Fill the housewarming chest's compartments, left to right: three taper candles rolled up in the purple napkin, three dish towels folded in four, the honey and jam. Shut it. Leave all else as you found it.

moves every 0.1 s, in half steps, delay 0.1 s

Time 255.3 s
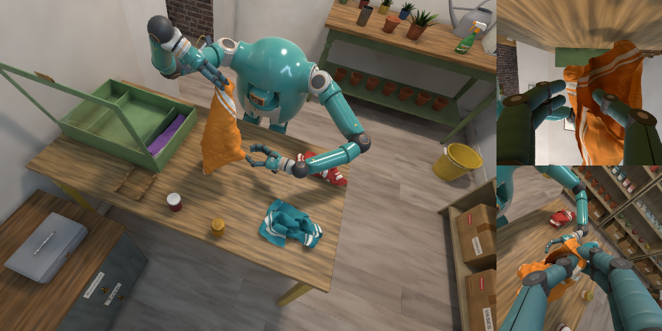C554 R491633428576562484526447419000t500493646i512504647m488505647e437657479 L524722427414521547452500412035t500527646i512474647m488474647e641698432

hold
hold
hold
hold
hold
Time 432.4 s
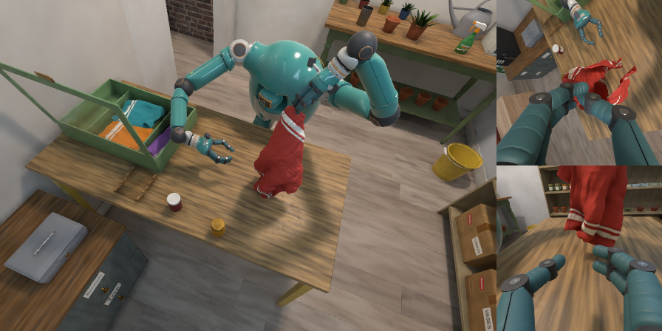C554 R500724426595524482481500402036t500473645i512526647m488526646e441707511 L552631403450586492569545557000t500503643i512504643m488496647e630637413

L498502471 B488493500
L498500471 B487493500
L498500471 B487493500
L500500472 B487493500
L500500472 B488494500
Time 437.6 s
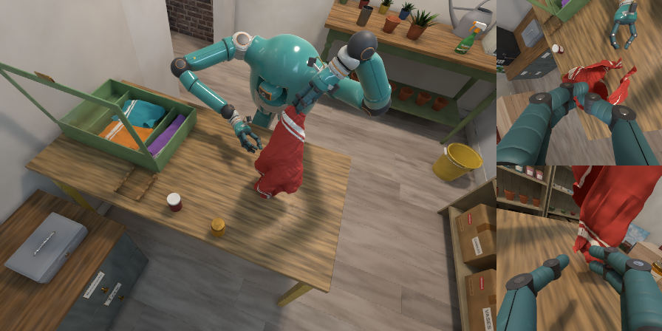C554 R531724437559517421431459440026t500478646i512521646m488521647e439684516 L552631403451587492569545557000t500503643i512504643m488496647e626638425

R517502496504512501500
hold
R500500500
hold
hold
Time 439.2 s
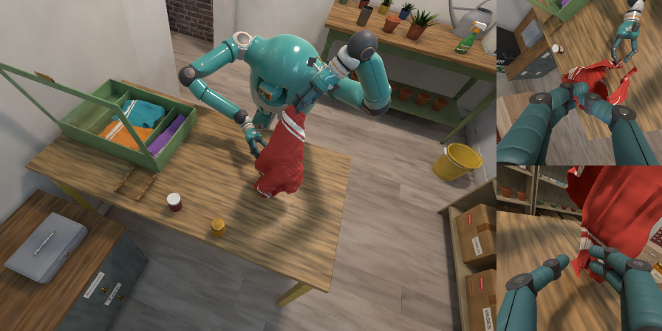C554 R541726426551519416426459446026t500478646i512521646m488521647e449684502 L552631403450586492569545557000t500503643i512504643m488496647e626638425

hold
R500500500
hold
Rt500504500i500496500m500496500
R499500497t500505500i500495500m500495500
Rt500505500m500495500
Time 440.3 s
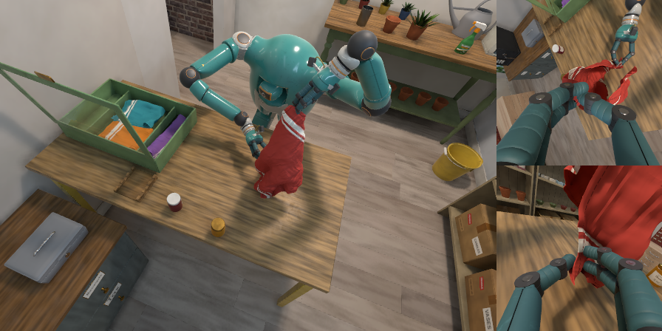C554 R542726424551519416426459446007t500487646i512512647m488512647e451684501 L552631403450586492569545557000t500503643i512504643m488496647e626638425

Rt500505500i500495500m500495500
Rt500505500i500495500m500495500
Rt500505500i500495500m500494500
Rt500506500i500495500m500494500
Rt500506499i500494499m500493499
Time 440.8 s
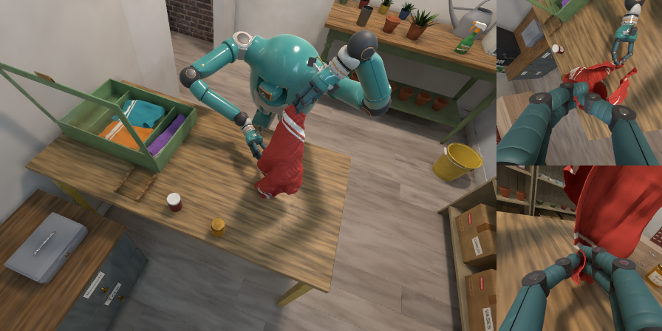C554 R541726423551519416426459446000t500493647i512507647m488506648e451684501 L552631403450586492569545557000t500503643i512504643m488496647e626638425

Rt500507497i500494498m500494497
Rt500516492i500487494m500486493
Rt500523487i500481491m500481490
Rt500525486i500480490m500479490
Rm500480490
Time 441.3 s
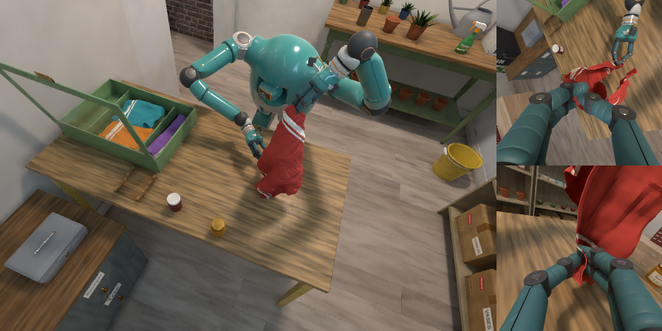C554 R541726423551519416426459446000t500494646i512505647m488505648e451684501 L552631403450586492569545557000t500503643i512504643m488496647e626638425

hold
hold
hold
hold
R481492504507494498500 L500500500500496500500
R460482508516486498500 L500502500500492500500
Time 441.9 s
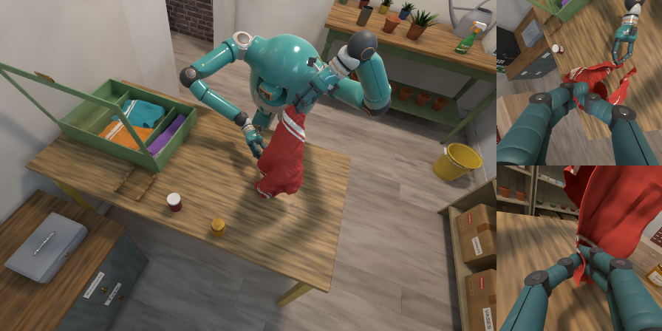C554 R541726424552520417427460445000t500495646i512504647m488504647e451684501 L552631403450586492568545557000t500503643i512504643m488496647e626638425

R448476512519484496500e459438540 L502502501498492499500
R452476514519482495500e466440538 L502502501498490499500
R454478513521482495500 L502502501500490500500
R453478512520482497500 L502502501500490500500
R453478512519482496500 L502504501500492500500
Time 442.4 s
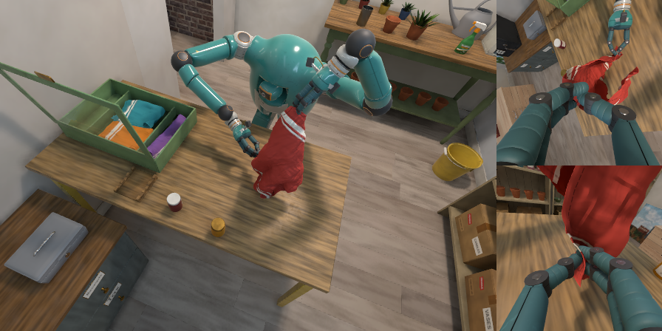C554 R529720427564531430435474429000t500495646i512504647m488504647e442671511 L552632403451586487563545563000t500503643i512504643m488496647e627638425

R451478511519482496500 L502502501498492499500
R451478511520482497500e478518541 L501502498500490500500
R453478512520484497500e483526534 L500502500500490500500
R453480512520484497500e487528527 L502504501500490500500
R455478511519482496500e494524517 L502504501498492499500
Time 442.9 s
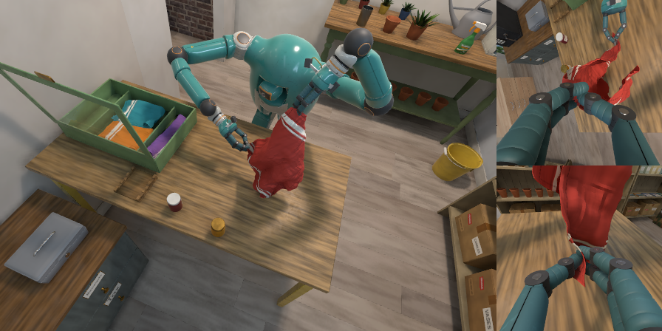C554 R516715431575541447446490416000t500496646i512504647m488504647e435673522 L553633403453587482558545568000t500503643i512504643m488496647e629638426

R455472511515484499500e496508511 L502502501501492498500
R458472510514488503500e495490507 L502508501501490498500e507494505
R460470508510494508500t500522487 L503510499503490499500e510494506
R460464508506496513500 L504508500503492497500e507494505
R461462507505498515500 L503510499503492497500e505494504
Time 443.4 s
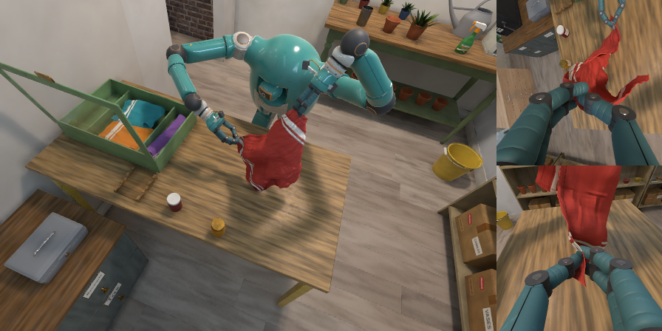C554 R504707434578549460455499411000t500496646i512504647m488504647e433674525 L553634403456587479552544573000t500503643i512504643m488496647e630637427

R461464507506498517500 L502514501503492497500
R462464505506498517500 L502512501503492497500
R464462505505498515500 L503512499505490498500
R461462507505498515500 L503512499505490498500
R461462507504498517500 L503512499503492497500
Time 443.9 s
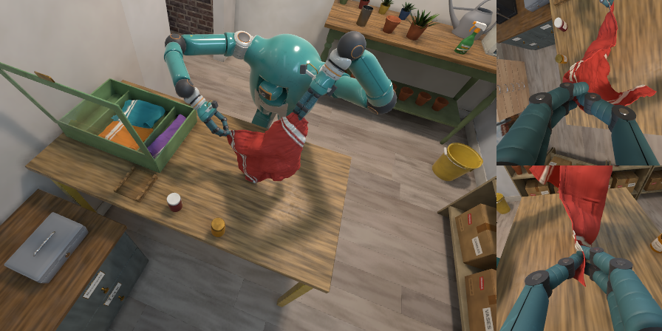C554 R494697436570561464457497410000t500496646i512504648m488504647e433662528 L554638403460589479547540579000t500503643i512504643m488497647e631636427

R462462505504498517500 L504512500503492497500
R462464505505498515500 L504512500503492497500
R462462505505498515500 L503512499503490497500
R464462505505498515500 L503514499503490497500
R467458502504498517500 L502514501503492497500
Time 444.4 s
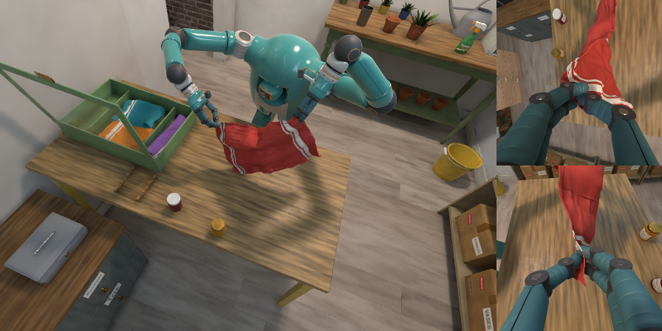C554 R483687437561572468459495409000t500496646i512504648m488504647e434654528 L555641403464591479541536584000t500503643i512504643m488497647e631637427

R472456500504500519500 L504516500503492497500
R477454500503502520500e514458491 L503516499506494496500
R479452498502502522500e519456490 L503518499506494496500
R482448497501502524500e521456491 L502518501504494495500
R484450496502502522500e521462489 L502520501504494495500
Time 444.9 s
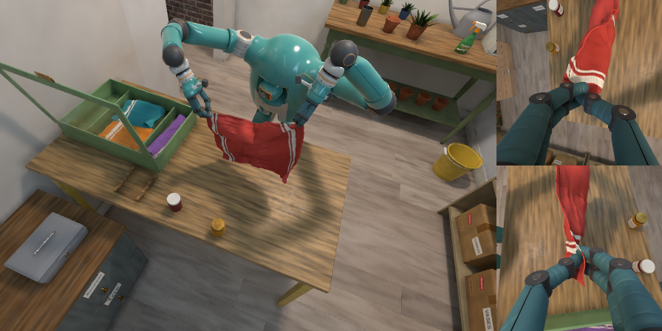C554 R475675437547583470459491409000t500496646i512504647m488503647e438645526 L556646403469593481537531588000t500503643i512504643m488497647e631638426

R484448496502504522500 L502518501506494496500
R482452495502504522500 L502520501506494496500
R483448494501504524500 L502520501504494495500
R482448495501502524500 L502520501504494495500e504500501
R484450496502502522500 L502520501506494496500e505494504
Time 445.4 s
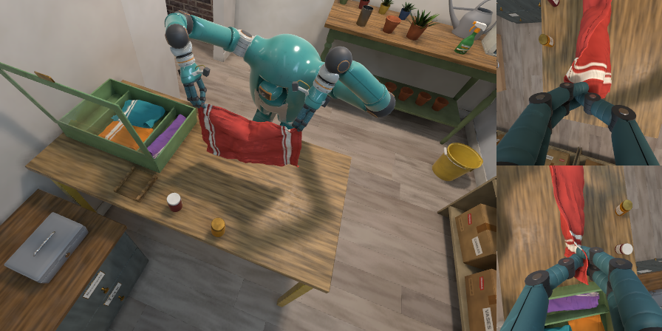C554 R470662436528591471459484410000t500497646i512504647m488503647e444635523 L556651403474595483533526591000t500502643i512504643m488497646e631639426

R484454496503504520500 L502516501506496496500e507496505
R491470496501502513500 L500510500e501496503
L500504500
R499500502499500502500
hold
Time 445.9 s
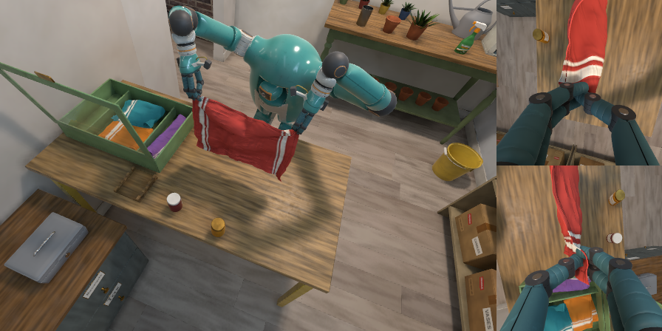C554 R467654436517594472460480410000t500497646i512504647m488503647e450629519 L557654403476596485532522592000t500502643i512504643m488498646e632638427

hold
L500500500500498500500
hold
hold
hold
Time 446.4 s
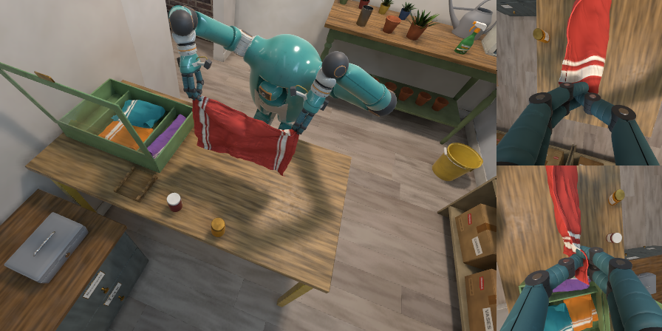C554 R467654436516594471460480411000t500497646i512504647m488503647e450629520 L557654403476596485531522593000t500502643i512504643m488498646e632638427

hold
hold
hold
hold
hold
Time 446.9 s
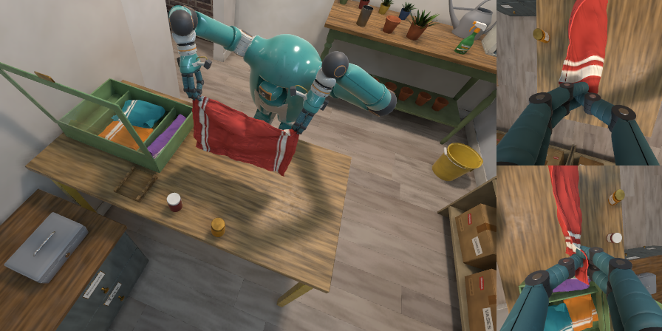C554 R467654436516594471460480411000t500497646i512504647m488503647e450629520 L557654403476596485531522592000t500502643i512504643m488498646e632638427

hold
hold
hold
hold
hold
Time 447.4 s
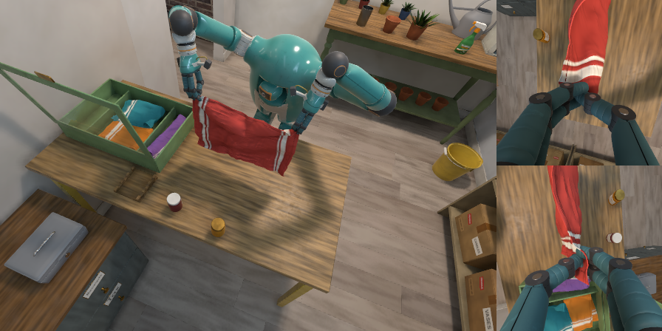C554 R467654436516594471460480411000t500497646i512504647m488503647e450629520 L557654403476596485531522592000t500502643i512504643m488498646e632638427

hold
hold
hold
hold
hold
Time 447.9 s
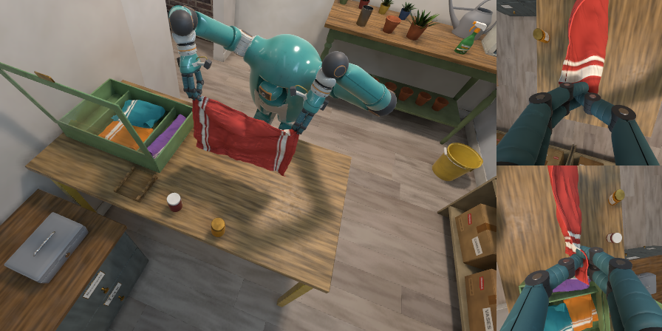C554 R467654436516594471460480411000t500497646i512504647m488503647e450629520 L557654403476596485531522592000t500502643i512504643m488498646e632638427

hold
hold
hold
hold
hold
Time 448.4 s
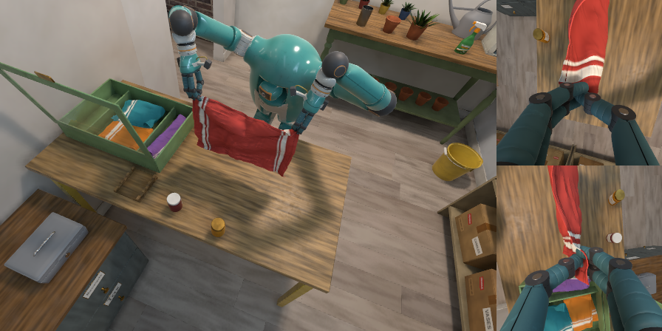C554 R467654436516594471460480411000t500497646i512504647m488503647e450629520 L557654403476596485531522592000t500502643i512504643m488498646e632638427

hold
hold
hold
R499502497 L501502498
R495514490 L497518490
R492530482 L495534481
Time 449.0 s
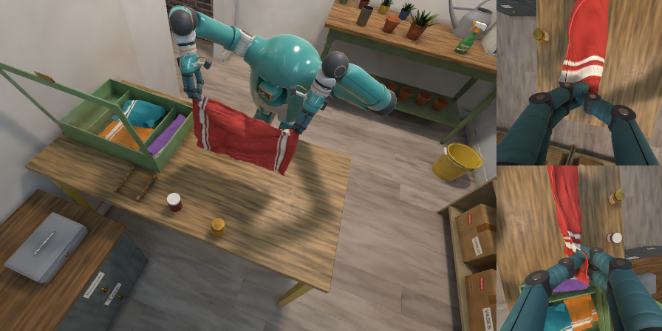C554 R467654436516594471460480411000t500497646i512504647m488503647e450629519 L557654403476596485531522592000t500502643i512504643m488498646e632638427

R489538479 L494542476501500498500
R490536477 L495542474
R489534479501500503500 L494542476
R489536479e505506487 L494542476501500498500
R491536479e502510490 L495542479
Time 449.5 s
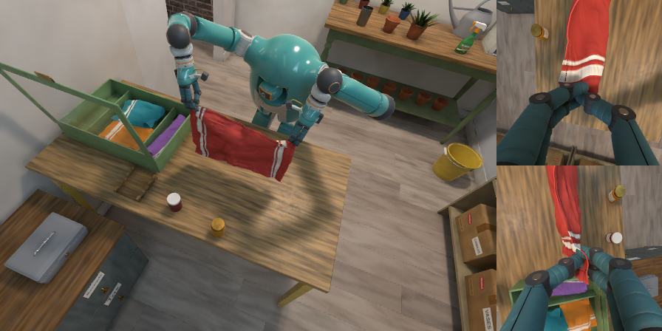C554 R465663430516595472460480410000t500497646i512504647m488503647e449633516 L555664397477596485531521593000t500502643i512504643m488498646e633643425

R493536485e497514490 L496540483
R495538492502500501500 L499540491501500498500
R497536501 L502538501503500499500
R504534512504498500500 L505538510505500498500
R507536522508498497500 L507538520508502497500t500485491
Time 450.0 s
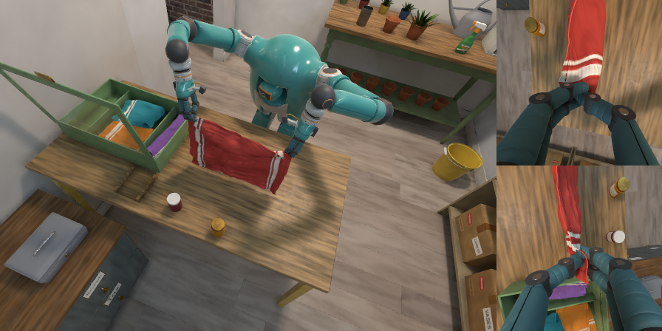C554 R463673427515595473460481410000t500497646i512504647m488503647e449636514 L555675394478597487532520593000t500502643i512504643m488498646e633647424

R511534528508498497500 L512536526508502497500
R511532532508498497500 L512532530508500497500
R512528535507498498500 L512528535508500497500
R514524537507498498500 L514524537507502498500
R515522538508498497500 L515522540507502498500
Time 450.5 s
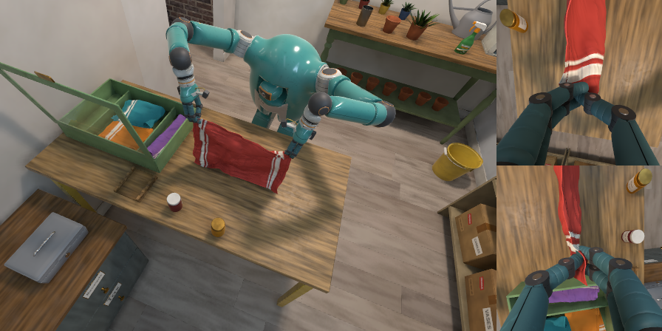C554 R466682435518596480462488408000t500497646i512504647m488503647e444640518 L557685401481598493533512594000t500502643i512504643m488498646e637650424

R515520540508498497500e488500521 L515520540508502497500
R515520540508498497500e489498524 L515520540508502497500
R515518540508498497500 L515520540508500497500e518498509
R514520542508498497500 L515520540510500497500e520498510
R515520540507498498500 L515518540510502497500e520498510
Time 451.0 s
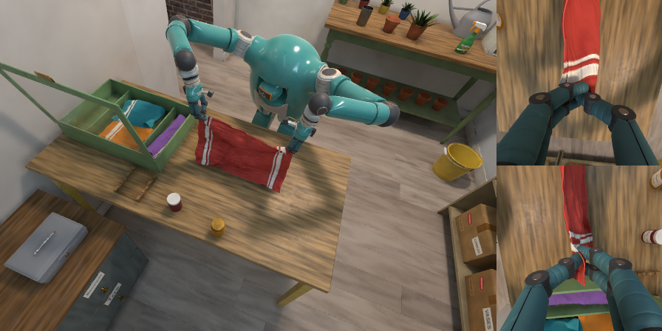C554 R470687445521597486463495407000t500497646i512504647m488503647e441640525 L562691412484599500534505594000t500502643i512504643m488498646e643650426

R513524539507498498500 L515524540508502497500
R514524537508498497500 L514524537508502497500
R514524537510498497500 L514526537508502497500
R514526537510496497500 L514526535508500497500
R514526537508498497500 L514526535510500497500
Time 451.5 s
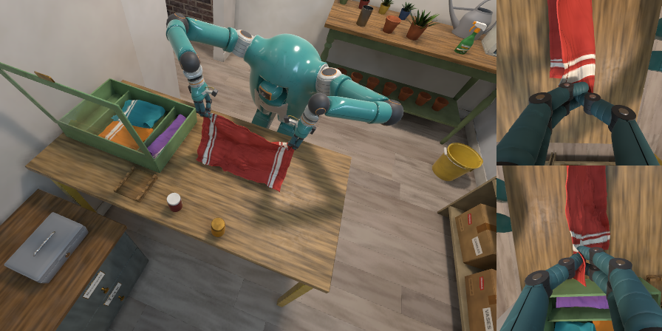C554 R474694456523597493465502406000t500497645i512504647m488503647e438642530 L565697423486599508536498593000t500502643i512504643m488498646e647651428

R514526537508498497500 L514528537510502497500
R512528537510498497500 L514528537508502497500
R512528535510498497500 L514528535508502497500
R514528535508498497500 L512528535510502497500
R514528535508498497500 L512528535510500497500
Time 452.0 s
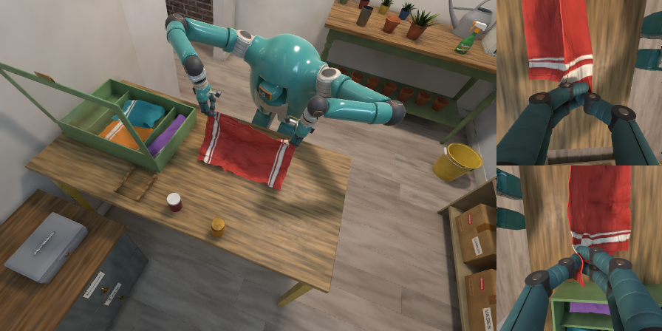C554 R478701466526597501467510406000t500497645i512504647m488503647e435644534 L569704433489598515537490592000t500502643i512504643m488498646e650652430

R512528537508498497500 L514528537508500497500
R512528537508498497500 L514526535508502497500
R514528537508498497500e496506511 L514526535508502497500
R513524533508498497500e496504509 L511526532507502498500
R507514520505498498500e498502506 L507516522505500498500
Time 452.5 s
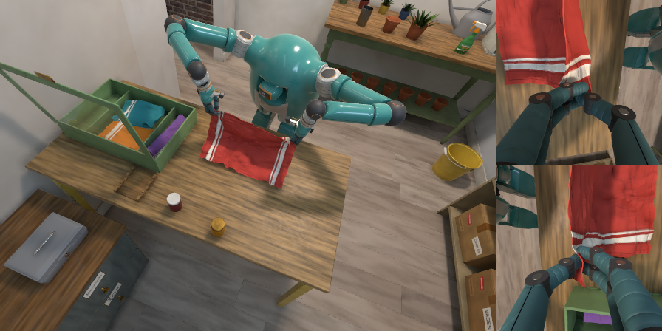C554 R482709476529595508469518407000t500497645i512504647m488503647e433647538 L573711442492597523537482591000t500502643i512504643m488498646e653654431

L503506508503500499500
R500502500
hold
hold
hold
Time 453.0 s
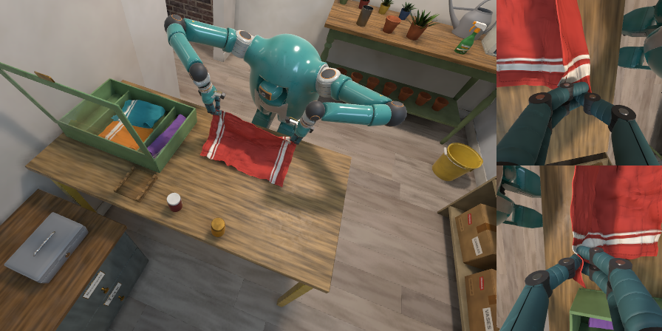C554 R483711479530595511470520407000t500497645i512504647m488503647e433647538 L574714445493597525537479590000t500502643i512504643m488498646e653654431

hold
hold
hold
hold
hold
